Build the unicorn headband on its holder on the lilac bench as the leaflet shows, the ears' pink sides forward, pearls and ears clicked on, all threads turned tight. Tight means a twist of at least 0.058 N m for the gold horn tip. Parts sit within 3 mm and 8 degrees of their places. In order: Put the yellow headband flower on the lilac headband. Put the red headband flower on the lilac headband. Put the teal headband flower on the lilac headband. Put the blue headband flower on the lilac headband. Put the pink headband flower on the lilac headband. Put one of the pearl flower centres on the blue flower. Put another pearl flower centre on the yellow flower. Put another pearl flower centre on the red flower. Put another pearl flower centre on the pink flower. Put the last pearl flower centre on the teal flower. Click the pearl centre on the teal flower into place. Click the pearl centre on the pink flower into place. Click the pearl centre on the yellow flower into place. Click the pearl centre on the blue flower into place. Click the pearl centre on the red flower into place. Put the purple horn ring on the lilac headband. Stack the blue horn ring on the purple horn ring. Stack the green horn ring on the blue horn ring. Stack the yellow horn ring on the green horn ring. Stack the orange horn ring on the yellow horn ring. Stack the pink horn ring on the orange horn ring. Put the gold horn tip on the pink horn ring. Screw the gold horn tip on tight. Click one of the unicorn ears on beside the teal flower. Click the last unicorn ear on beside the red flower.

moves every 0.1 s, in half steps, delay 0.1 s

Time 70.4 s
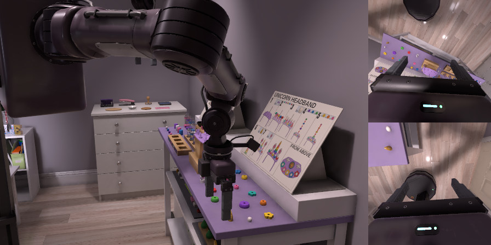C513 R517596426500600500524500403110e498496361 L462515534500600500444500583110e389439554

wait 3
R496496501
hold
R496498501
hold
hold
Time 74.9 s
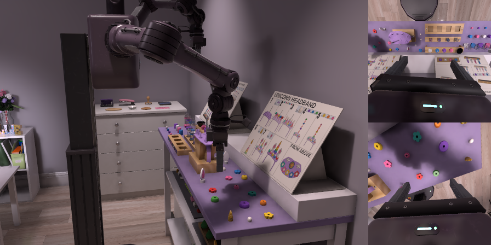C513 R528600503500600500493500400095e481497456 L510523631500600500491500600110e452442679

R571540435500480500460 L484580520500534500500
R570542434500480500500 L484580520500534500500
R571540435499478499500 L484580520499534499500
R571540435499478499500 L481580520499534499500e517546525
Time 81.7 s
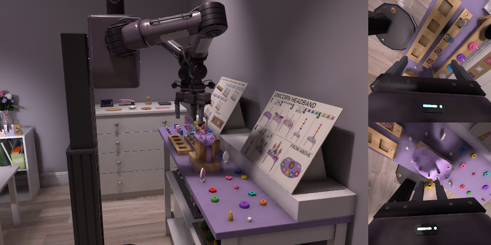C513 R510579578500600499574500433027e518479512 L499587647499600500574501567110e458482697

hold
hold
hold
hold
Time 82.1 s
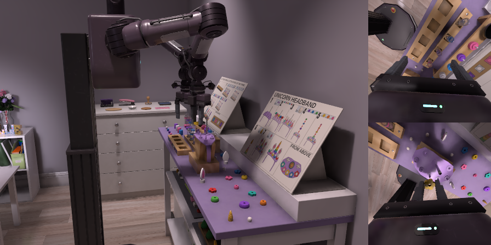C513 R510580578500600500574500433027e518479511 L499587646499600500574500567110e458482697

hold
R499502496
hold
hold
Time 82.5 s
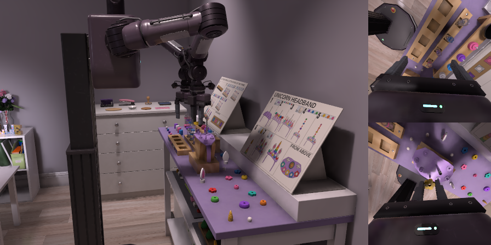C513 R510580578500600500574500433027e518479511 L499587646499600500574501567110e458482697

hold
R500506500
R503516503
R506520503
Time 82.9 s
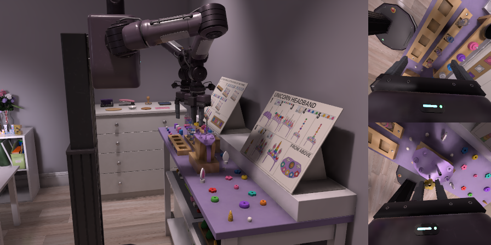C513 R510581578500600500574500433027e518480512 L499587646500600500574500567110e458482697

R506518503
R501516501
R499516499
R497514497
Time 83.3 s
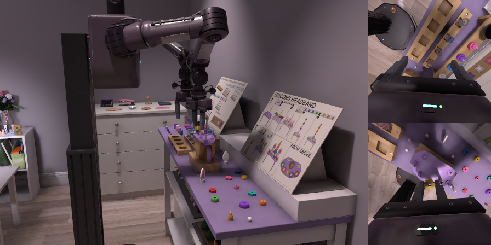C513 R511586579500600500574500433027e518482513 L499587646499600500574501567110e458482697

R497514497
R499516499
R499518499
R499514499
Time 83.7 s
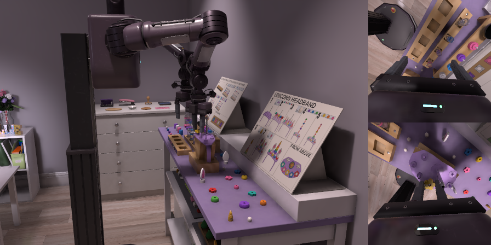C513 R511589579500600500574500433027e519484514 L499587646499600500574500567110e458482697

R499508499500500500510
R497502497500500500507
R497500497
hold
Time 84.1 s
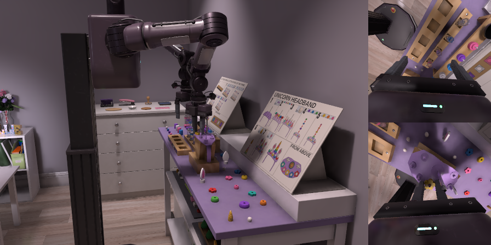C513 R511591579500600500574500433027e519486515 L499587646499600500574501567110e458482697

hold
hold
hold
hold
R499474499
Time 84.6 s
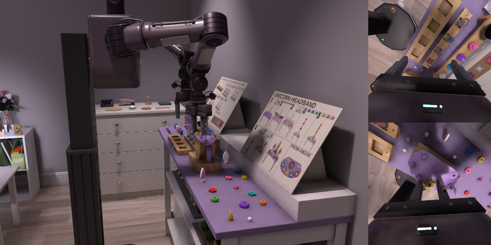C513 R511591579500600500574500433034e519486515 L499587646499600500574501567110e458482697

R499452496500498500506
R499444484500494500500
R501452469500488500500
R508484447500480500500
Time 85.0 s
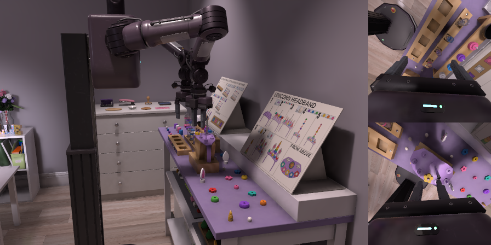C513 R512582577500600500577500436039e518481511 L499587646499600500574501567110e458482697

R512522427500472500500e487498444
R514544414500466500500
R515552413500464500500
R512556413500464500500e479532435
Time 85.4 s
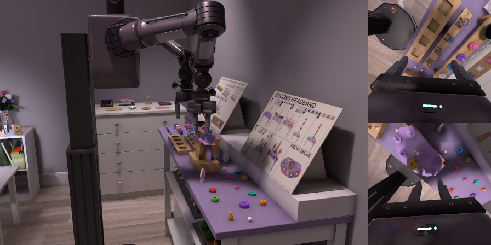C513 R514587561500600500589500455040e515480499 L499587646499600500574501567110e458482697

R512556413500464500500e471554424
R512556413500464500500e464560422
R514556411500464500500e459548429
R514556411500464497500e455544436 Le504500499
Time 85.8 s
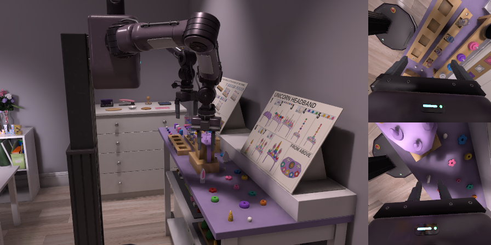C513 R518600542499600500598501481040e508490482 L499587646499600500574500567110e458483697

R512554413500464497500e453536443
R514554417500466500500e458530454
R512552424500468500500e465528467
R508548447499476499500
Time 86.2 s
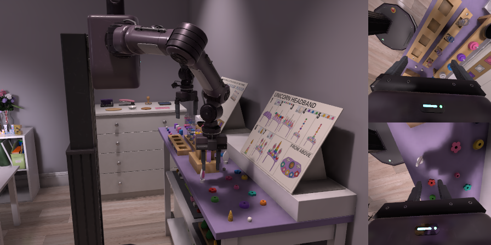C513 R521612522500600500600500507040e497498469 L499586646500600500574500567110e458483697

R504542472499486499500
R502522490
hold
hold
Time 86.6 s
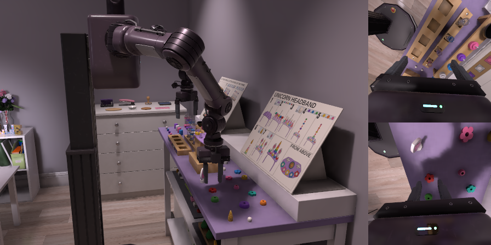C513 R522620517500600500599500516040e495501467 L499587646499600500574500567110e458483697

hold
hold
hold
R499500501
hold
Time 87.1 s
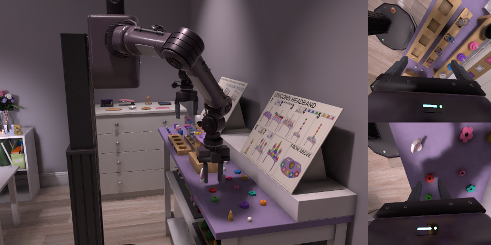C513 R522620517500600500599500516040e495501467 L499587646499600500574500567110e458483697

R497498503
hold
hold
hold
R497516500
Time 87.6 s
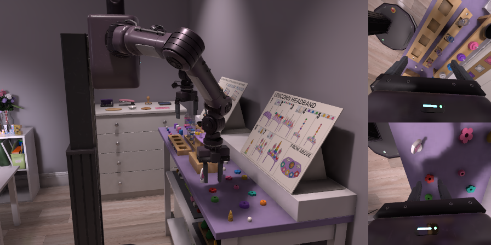C513 R522620517500600500599500515040e495501467 L499587646499600500574500567110e458483697

R497532500
R499538499
R500536500
R497522500
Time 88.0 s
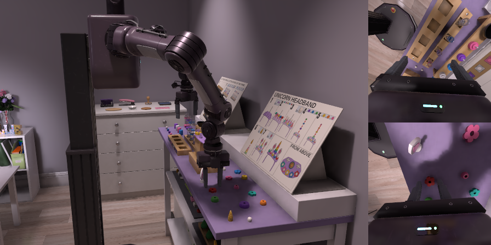C513 R522625517500600500599500516040e497504469 L499587646499600500574500567110e458483697

hold
R497498500
R497498500500500500460
R499498501
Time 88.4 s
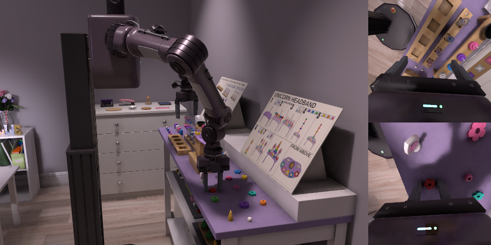C513 R522628517500600500599500516040e498505470 L499587646499600500574500567110e458483697

R499498501
hold
hold
hold
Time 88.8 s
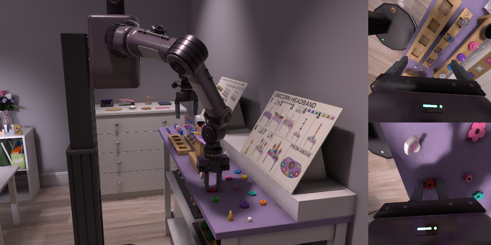C513 R522628517500600500599500516028e498505470 L499587646499600500574500567110e458483697

hold
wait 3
R499478501
R497458508
R494444532500504500500
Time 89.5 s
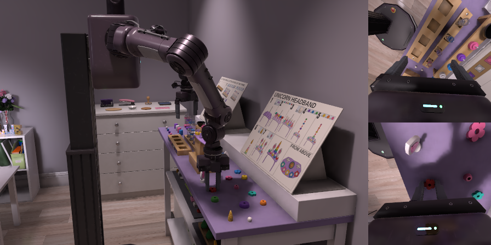C513 R522627517500600500599500516027e497505469 L499587646499600500574500567110e458483697

R493438558500510500500
R495434572500512500500
R494432576500512500500
R492430578500512500500e536478540
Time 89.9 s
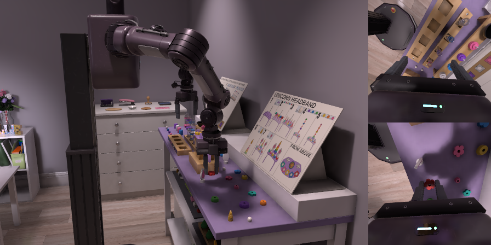C513 R521613528500600500600500510027e499501471 L499587646499600500574500567110e458483697

R492430578500512500500
R491430576500512500500
R491430576500512500500
R492432578500512500500
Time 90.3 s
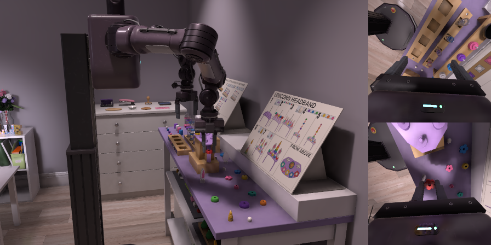C513 R520598545501600500600499500027e507496480 L499587646499600500574500567110e458483697

R492434575499512501500e534464564
R493446561500510503500e526456558
R495462542500508500500e516458547
R495480521e509474527
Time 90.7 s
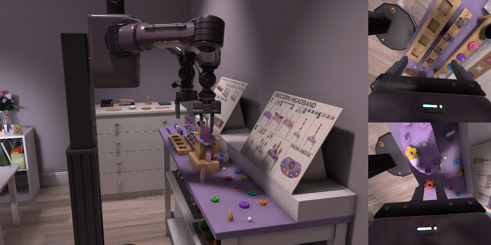C513 R519584561500600500600500492027e514489493 L499587646500600500574500567110e458483697

hold
hold
hold
hold
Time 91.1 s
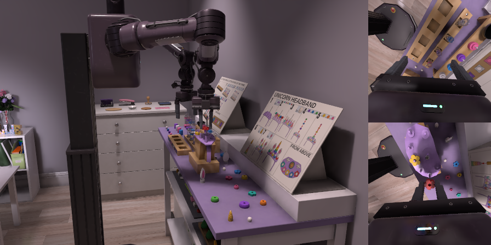C513 R518582564500600500599500490027e515485496 L499587646500600500574500567110e458482697

R499498499
hold
R500498497
hold
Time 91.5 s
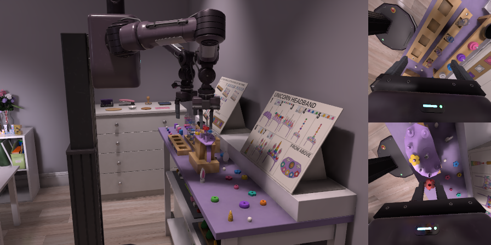C513 R519582564500600500599500490027e515485496 L499587646499600500574500567110e458482697

hold
hold
R497508503
R498516507
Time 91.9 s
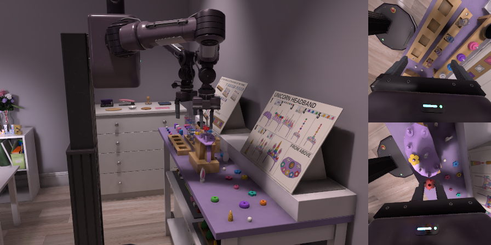C513 R519582564500600500599500490027e515485496 L499587646499600500574500567110e458482697

R498520507
R498520507
R498518504
R497514500
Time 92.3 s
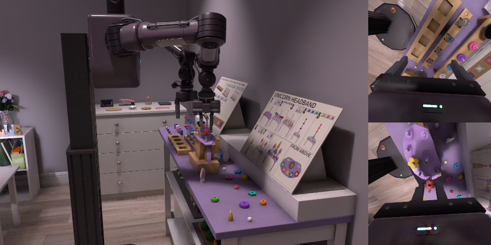C513 R519586566500600500599500490027e516488498 L499587646499600500574500567110e458482697

R497514497
R499514499
R499516499
R499518499
